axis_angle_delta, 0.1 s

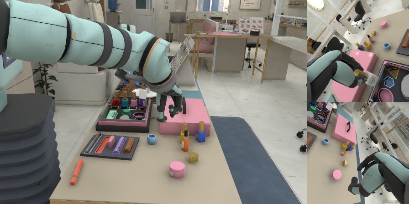R 500 -298 192, 0 0 -100, 76 65 0, 11, tips 14 23 90, 15 56 92, 5 37 62. L 511 110 166, -5 -4 -100, -74 68 1, 11, tips 13 -26 104, 17 -50 105, 3 -50 105. Base. Camera 331 -881 466, 20 91 -35, 98 -21 2

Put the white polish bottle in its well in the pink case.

right position: 0.0 0.0 0.0; gripper: 1.0; thumb: 0.0 -0.1 0.0; index: 0.0 0.0 0.0; middle: 0.0 0.0 0.0
left position: -1.3 5.2 0.1; rotation: -0.09 0.33 0.94 4.3; gripper: 0.0; thumb: 0.0 -1.0 -0.3; index: 0.0 0.7 -0.2; middle: 0.0 0.3 -0.1
base: 0.0 0.0 0.0
